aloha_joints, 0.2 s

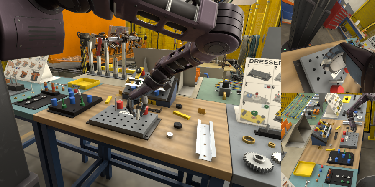R joints 56 66 -93 109 108 -58 -92, 305 -197 72, -1 2 -100, -49 87 2, 12, tips 12 24 105, 21 48 106, 5 49 105, -9 35 47, -18 35 43. Torso joints 799. Base. Camera -230 -433 366, 87 36 -34, 39 -92 2
[0.985, 1.149, -1.615, 1.897, 1.882, -1.011, -1.609, 0.15, 0.012, 0.024, 0.105, 0.021, 0.048, 0.106, 0.005, 0.049, 0.105, -0.009, 0.035, 0.047, -0.018, 0.035, 0.043, 0.799, 0.000, 0.000, 0.000]

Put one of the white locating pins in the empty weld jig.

[0.962, 1.175, -1.606, 1.840, 1.912, -1.030, -1.699, 0.00, 0.015, 0.041, 0.099, 0.018, 0.038, 0.102, 0.005, 0.042, 0.102, -0.009, 0.036, 0.047, -0.018, 0.035, 0.043, 0.799, 0.000, 0.000, 0.000]
